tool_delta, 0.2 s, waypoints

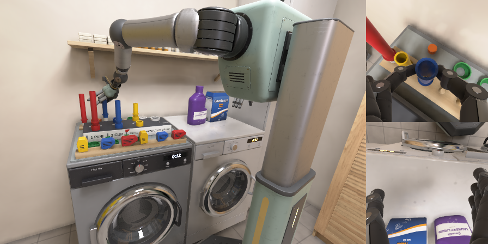R 400 198 1080, 1 100 0, -80 0 -59, 126, tips 0 -75 145, 23 74 147, 0 74 147, -23 74 147. L -478 234 1074, -60 70 39, 55 1 83, 19, tips 0 19 144, 23 -88 140, 0 -18 146, -23 -90 140. Base. Camera 409, 2 30 95, 100 -6 0

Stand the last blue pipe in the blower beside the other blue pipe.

R500500500500500500500 L512499479498499502485t500472486i500507504m500542475r500502501 B500500500
